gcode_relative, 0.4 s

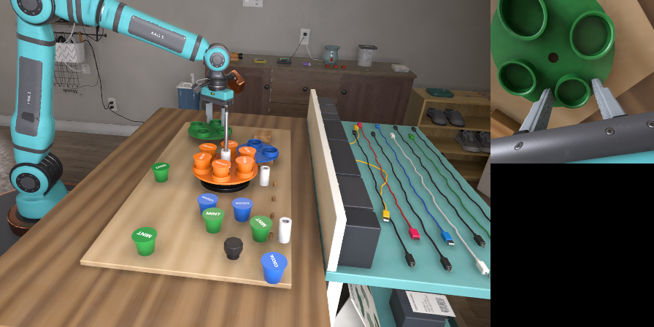R 718 53 50, 0 0 -100, -81 59 0, 57. Camera 820 -1137 492, 0 89 -45, 100 2 4

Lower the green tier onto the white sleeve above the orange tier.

G91 G1 X-0.2 Y0.4 Z0.2 A0.0 B0.0 C0.0 S50.1
